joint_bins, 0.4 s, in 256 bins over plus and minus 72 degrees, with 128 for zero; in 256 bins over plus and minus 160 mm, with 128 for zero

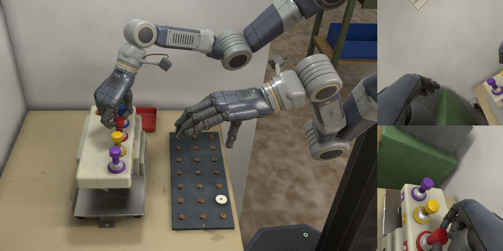R joints 4 53 -25 57 38 -74 -30, 646 -51 990, 1 -1 -100, 68 73 0, 13, tips 18 27 107, 17 65 108, 7 43 74, -10 40 66, -22 39 60. L joints -56 28 60 136 -9 -84 -22, 467 191 1138, 47 0 -88, -88 -1 -47, 96, tips 15 12 123, 21 -106 124, 4 -106 125, -13 -107 122, -28 -104 102. Torso joints 668. Base. Camera 610 818 1661, -13 -78 -62, -99 14 4

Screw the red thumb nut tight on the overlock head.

124 120 126 142 98 130 177 0 129 134 126 129 124 126 128 128 125 128 128 124 129 128 126 128 128 128 128 128 128 128 255 128 128 128 128 128 128 128 128 128 128 128 128 128 128 128 128 128 128 128
